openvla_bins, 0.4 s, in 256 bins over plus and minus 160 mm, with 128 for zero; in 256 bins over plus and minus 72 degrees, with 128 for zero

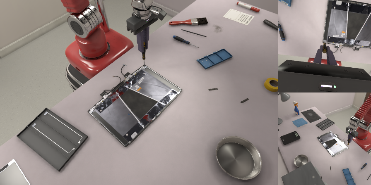R 18 -201 859, 3 56 83, -70 60 -38, 17. Camera 720, -6 -58 -82

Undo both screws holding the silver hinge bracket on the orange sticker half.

128 121 120 131 149 158 16
